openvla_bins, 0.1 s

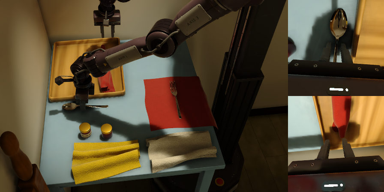R -162 -276 1445, -6 58 81, -99 6 -12, 32. L -249 36 1320, -12 67 73, -7 -74 66, 24. Base. Camera 1039, 0 -66 -75

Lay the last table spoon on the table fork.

128 128 128 128 128 128 74 128 129 129 128 128 128 56 128 128 128
